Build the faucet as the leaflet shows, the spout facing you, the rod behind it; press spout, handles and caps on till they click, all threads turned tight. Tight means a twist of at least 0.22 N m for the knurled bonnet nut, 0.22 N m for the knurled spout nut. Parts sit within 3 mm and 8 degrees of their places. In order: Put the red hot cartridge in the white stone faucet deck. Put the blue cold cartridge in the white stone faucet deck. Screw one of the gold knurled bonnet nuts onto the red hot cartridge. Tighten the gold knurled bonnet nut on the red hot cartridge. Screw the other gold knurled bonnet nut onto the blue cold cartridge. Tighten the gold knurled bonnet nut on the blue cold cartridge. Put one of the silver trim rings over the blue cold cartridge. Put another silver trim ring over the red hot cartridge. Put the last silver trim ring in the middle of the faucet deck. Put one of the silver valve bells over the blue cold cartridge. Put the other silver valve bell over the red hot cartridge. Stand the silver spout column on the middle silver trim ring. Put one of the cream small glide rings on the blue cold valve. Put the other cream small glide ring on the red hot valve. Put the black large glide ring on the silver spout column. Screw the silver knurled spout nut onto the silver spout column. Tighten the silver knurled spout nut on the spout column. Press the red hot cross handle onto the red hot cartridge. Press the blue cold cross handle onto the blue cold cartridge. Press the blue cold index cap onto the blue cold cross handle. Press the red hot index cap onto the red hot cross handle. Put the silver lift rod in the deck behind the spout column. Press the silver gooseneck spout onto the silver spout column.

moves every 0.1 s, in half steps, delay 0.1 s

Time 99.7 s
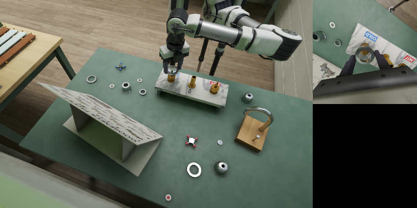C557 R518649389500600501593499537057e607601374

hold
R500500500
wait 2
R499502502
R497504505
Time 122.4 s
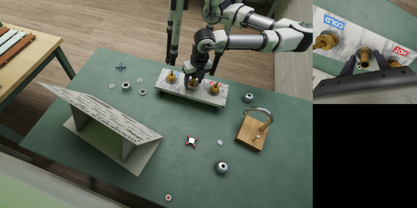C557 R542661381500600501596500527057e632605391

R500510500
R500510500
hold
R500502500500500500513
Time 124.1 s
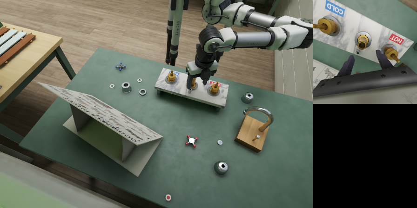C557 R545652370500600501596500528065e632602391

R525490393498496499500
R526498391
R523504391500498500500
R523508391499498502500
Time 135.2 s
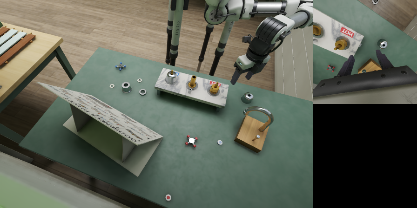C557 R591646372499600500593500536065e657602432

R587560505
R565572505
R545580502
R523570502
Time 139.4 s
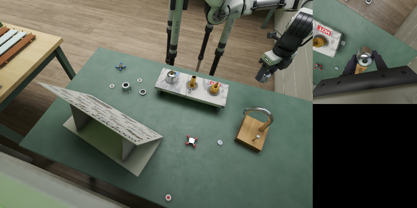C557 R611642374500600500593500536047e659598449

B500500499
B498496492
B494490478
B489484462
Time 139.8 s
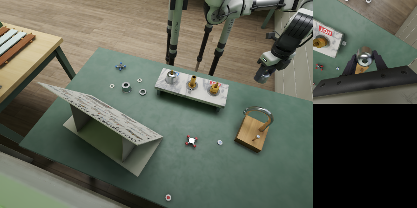C557 R608642374500600500594500534047e658598449

R496496502 B485479448
B483475439
B481473434
B480473433
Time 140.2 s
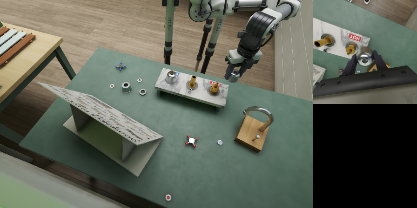C557 R574642375500600500598500519047e638598442

B481474436
R500500500499500502500 B484477443
B487481453
R501500498 B491487467
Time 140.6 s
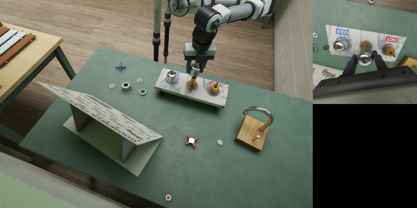C557 R537642384500600500600500500047e611598437

B496493483
hold
hold
hold
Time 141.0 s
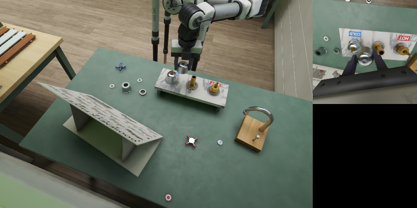C557 R528642386500600500600500496047e602598436

hold
hold
hold
R503500500
R519500494
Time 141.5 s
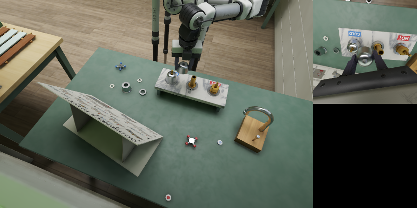C557 R528642386500600500600500496047e603598436

R538502485
R562500475e515478540
R581498469e517472549
R593494466
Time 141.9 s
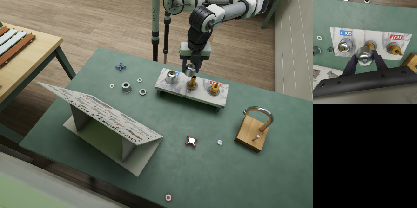C557 R539642382500600500600500496047e605597441

R594496464
R592502465
R584506469
R563516476
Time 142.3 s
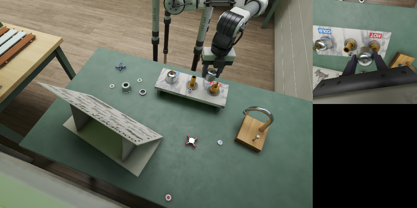C557 R559642375499600500600501496047e608598449

R540526485
R519532491
R504534498
R497522500
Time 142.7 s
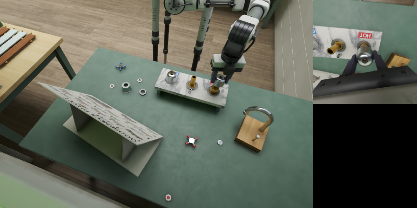C557 R566648372500600500600500496047e609602451

hold
R500500500
hold
hold
R500498500
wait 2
R500500500
R497504500
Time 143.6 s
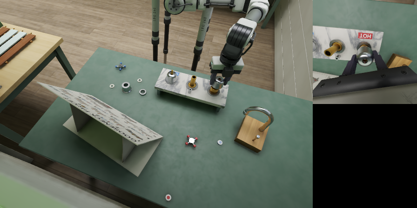C557 R566650372500600500600500496047e609603451

R496508499
R496510499
R498510499
R500510500
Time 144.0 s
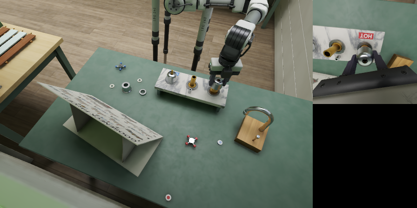C557 R565652372500600500600500496047e609604451

R500510500
R500510500
R500510500
R500512500
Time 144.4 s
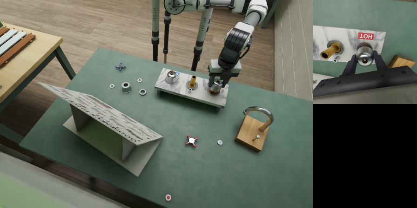C557 R565654372500600500600500496047e610605451

R500512500
R500510500
R500510500
R500510500
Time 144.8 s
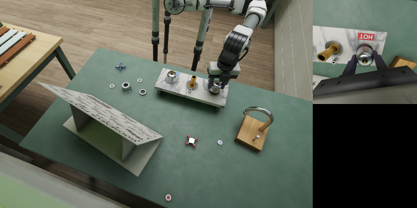C557 R565657372500600500600500495047e610606451

R500510500
R500510500
R500512500
R500510500
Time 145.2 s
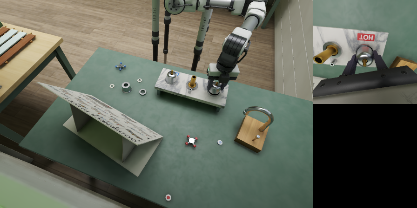C557 R565659372500600500600500495047e610608451

R500506500
R500502500500500500512
hold
hold
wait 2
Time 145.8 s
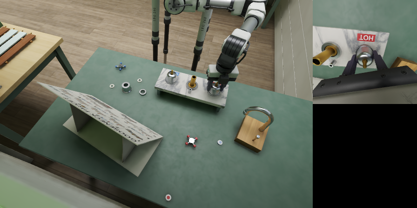C557 R565660372500600500600500495047e610608451

hold
hold
hold
R500476500
R499452502
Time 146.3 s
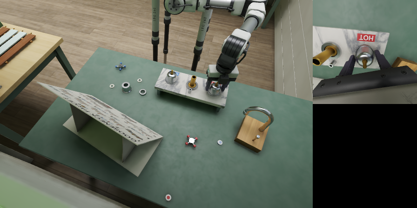C557 R565660372500600500600500495059e610608451

R488432504500498500500
R471422506
R440432511
R414452515501498498500
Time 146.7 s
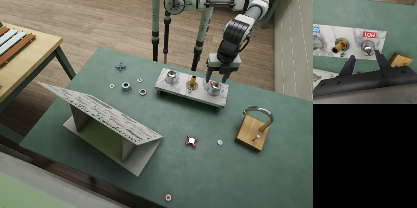C557 R561645373500600499600500497059e609601450

R398472516
R391488518502496501500
R390500520
R391506518
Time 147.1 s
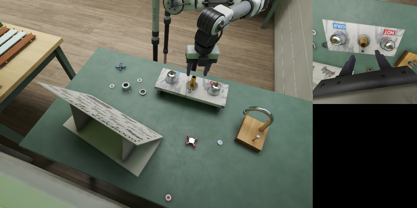C557 R539640377500600500600500499059e604595440

R391512518500498500500
R391516518
R393520519500498503500e446486437
R393522519500498503500
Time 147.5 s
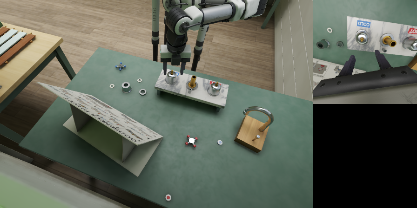C557 R515643381501600500600499500059e595592426

R394526518500498500500
R394530518500498500500
R396534519500496503500
R398536519
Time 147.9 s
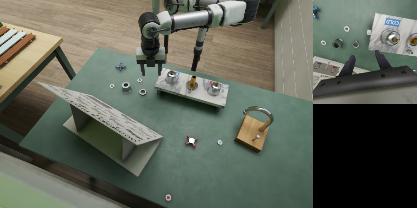C557 R492649384501600500600499502059e580590412

R400542517
R402546516500498500500
R410554517500496500500
R422560513
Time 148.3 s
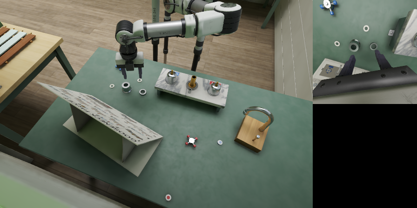C557 R471658388501600501600499504059e562592399

R453556508
R480546503
R494526501
hold
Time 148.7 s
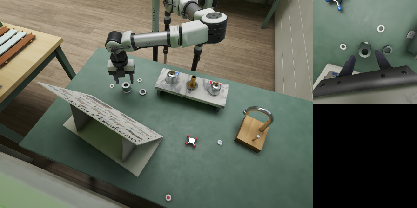C557 R462669389501600501600499505059e551597393

hold
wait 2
R502500501500498500500
R502502501
R502512501
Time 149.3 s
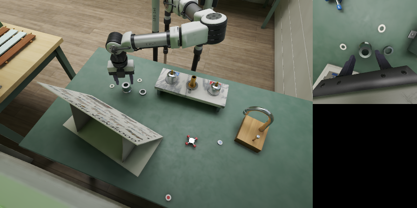C557 R462670389500600500600500506059e551598393

R503524502
R503532502
R502536501
R502532501499502502500
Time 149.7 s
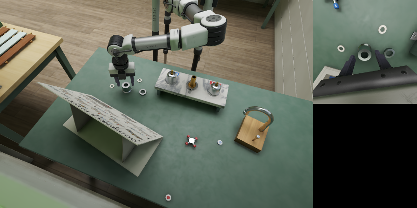C557 R462674390500600500600500506059e551600393

R500524500499502502460
R500514500500500500460
R500506500500498500460
R500500500500498500460
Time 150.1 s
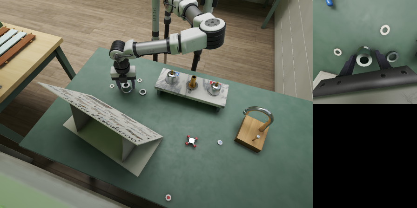C557 R462680390500600500600500505055e551602393

R500500500500500500460
hold
hold
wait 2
R500476500
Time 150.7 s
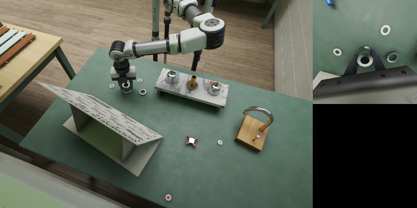C557 R462680390500600500600500506040e551602393

R503450500
R516426499
R532412496
R553410494
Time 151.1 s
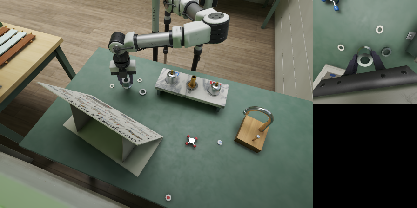C557 R464668390499600500600501506040e553597394

R573420493
R587432491
R593440490
R597448488
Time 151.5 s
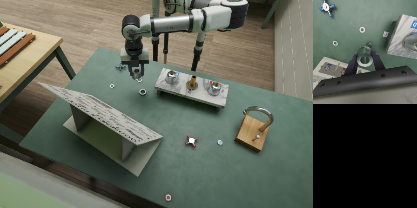C557 R481651388499600500600501506040e568590403

R601456489
R605462487
R605466487
R607470488
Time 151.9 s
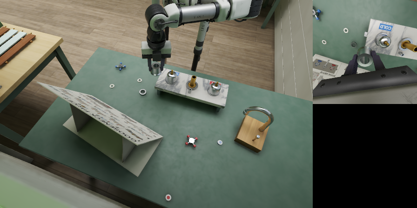C557 R502642386499600500600501506040e585588417

R610474487
R610482487
R608490486498498499500
R600502488
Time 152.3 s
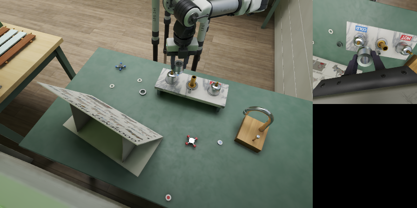C557 R526637383499600500600501506040e598591433

R587514488e532516555
R555526492
R525532496
R506522499
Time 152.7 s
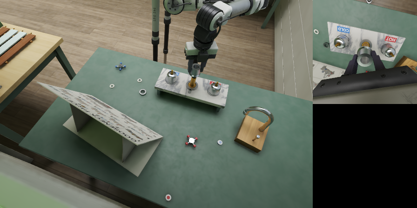C557 R541641382499600500600501506040e605595444

hold
R500498500
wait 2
R500500500
R500504500
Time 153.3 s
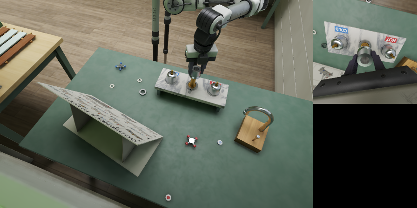C557 R542643381500600500600500506040e606597444

R498508499
R498510499
R500512500
R500512500
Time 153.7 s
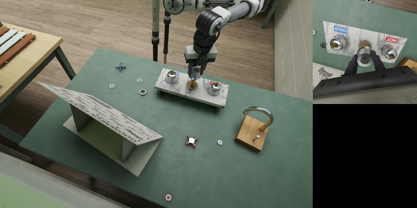C557 R542644381500600500600500506040e606597444

R500510500
R500510500
R500510500
R500506500
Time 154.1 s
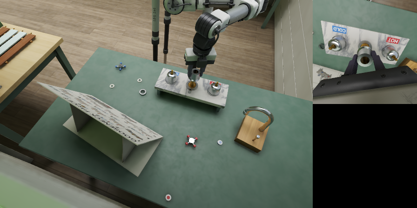C557 R542647381500600500600501506040e606599444

hold
hold
R500514500
R500530500
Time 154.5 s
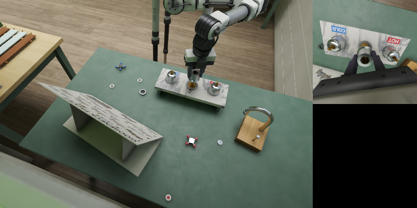C557 R541648381499600500600501506040e606599444

R500538500
R500538500
R500532500
R500524500
